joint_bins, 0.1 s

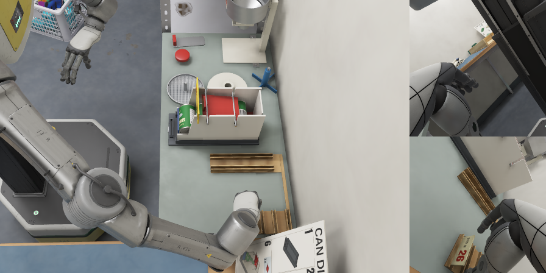R joints 46 49 -74 36 -34 51 45, 709 -403 60, 38 -4 -93, 4 100 -3, 46, tips 12 9 134, 16 93 135, 7 47 80, -11 43 71. L joints -12 44 -40 136 83 -68 -72, 173 88 90, -19 -41 -89, 36 82 -45, 104, tips 9 10 133, 25 -112 135, 7 -113 135, -11 -113 131. Torso joints 819. Base. Camera 508 -772 1188, 6 49 -87, 100 -3 5

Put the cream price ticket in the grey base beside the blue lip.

128 128 128 128 128 128 128 112 128 128 128 128 128 128 128 128 128 128 128 128 128 128 128 128 128 128 128 255 128 128 128 128 128 128 128 128 128 128 128 128 128 128 128 128
